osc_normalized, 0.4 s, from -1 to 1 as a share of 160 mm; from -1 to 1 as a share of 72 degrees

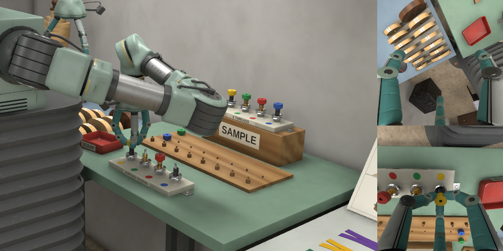R 348 -131 69, 0 0 -100, 49 87 0, 17, tips 0 -16 145, 16 9 145, -14 8 145. L 382 231 260, 0 0 -100, 0 -100 0, 142, tips 0 82 147, 71 -41 147, -71 -41 147. Base. Camera -493 -1268 559, 64 70 -30, 75 -66 4

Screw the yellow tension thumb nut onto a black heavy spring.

[0.005, -0.002, -0.001, 0.000, 0.000, 0.178, 0.74, -0.006, -0.135, 0.074, 0.173, 0.098, 0.113, -0.165, 0.089, 0.108, 0.000, 0.000, 0.000, 0.000, 0.000, 0.000, -1.00, 0.000, 0.000, 0.000, 0.000, 0.000, 0.000, 0.000, 0.000, 0.000, 0.000, 0.000, 0.000]
